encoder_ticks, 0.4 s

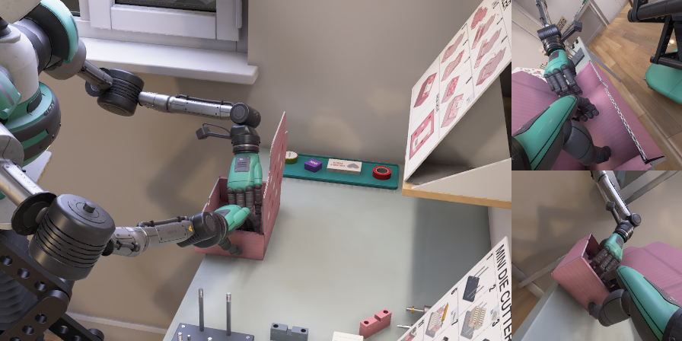R joints 75 43 -107 101 36 -4 11, 474 8 832, 40 28 -87, 13 93 36, 17, tips 15 34 123, 21 66 125, 4 65 126, -13 65 122, -27 65 110. L joints 35 37 -36 88 80 -76 -79, 480 147 818, 16 -4 -99, 16 99 -1, 62, tips 14 -9 124, 20 -85 125, 4 -87 125, -12 -87 122, -27 -88 110. Torso joints 286. Base. Camera 504 -1256 1704, 0 88 -48, 100 1 2
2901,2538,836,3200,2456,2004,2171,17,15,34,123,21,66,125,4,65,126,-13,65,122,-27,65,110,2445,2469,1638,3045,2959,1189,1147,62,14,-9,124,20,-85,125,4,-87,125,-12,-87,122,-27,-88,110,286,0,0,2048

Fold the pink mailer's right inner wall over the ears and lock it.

2843,2562,885,3187,2436,2074,2164,2,19,60,112,20,54,122,4,54,122,-12,62,120,-27,62,109,2442,2465,1633,3034,2955,1192,1140,64,15,-8,124,21,-87,126,4,-87,125,-12,-88,122,-28,-89,109,286,0,0,2048
